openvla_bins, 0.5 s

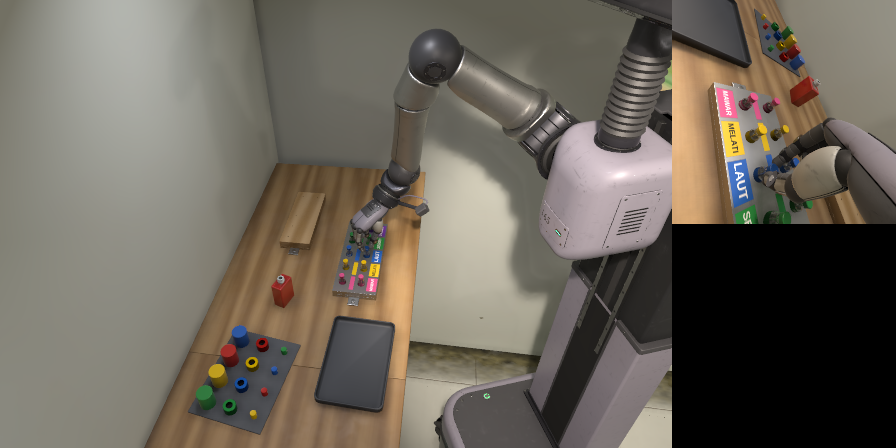R 72 52 1209, 2 76 64, -90 30 -33, 1, tips 13 30 104, 13 50 105, 6 38 54, -8 36 48. Base. Camera 889, -6 -75 -66

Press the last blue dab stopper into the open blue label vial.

128 131 130 128 128 128 0 128 128 128 128 128 128 128 128 128 128 128 128 128 128 128
